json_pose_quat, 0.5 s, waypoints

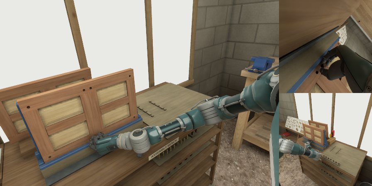R 684 -54 86, 96 -28 0, 27 91 -30, 11, tips 15 33 124, 24 58 125, 5 60 125, -10 43 56, -22 42 51. Base. Camera 174 297 567, 53 -73 -43, -83 -55 -8
{"arm": {"position": [0.684, -0.054, 0.086], "rotation": [0.677, -0.006, 0.706, -0.208], "gripper": 0.011, "thumb": [0.015, 0.033, 0.124], "index": [0.024, 0.058, 0.125], "middle": [0.005, 0.060, 0.125], "ring": [-0.010, 0.043, 0.056], "little": [-0.022, 0.042, 0.051]}, "base": [0.000, 0.000, 0.000]}

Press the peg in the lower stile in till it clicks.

{"arm": {"position": [0.667, -0.049, 0.091], "rotation": [0.679, -0.006, 0.704, -0.208], "gripper": 0.006, "thumb": [0.015, 0.039, 0.124], "index": [0.023, 0.061, 0.125], "middle": [0.006, 0.055, 0.125], "ring": [-0.010, 0.040, 0.066], "little": [-0.021, 0.039, 0.060]}}
